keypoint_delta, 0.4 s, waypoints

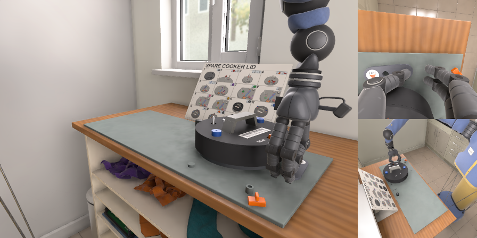R 239 238 439, -10 99 -10, -72 -14 -68, 33, tips 0 -29 176, 15 27 178, -15 27 178. Base. Camera 278, 0 27 96, 100 1 0

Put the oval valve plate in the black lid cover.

R480505461499501502502498488t500498501i500501500m500500500 B500501500
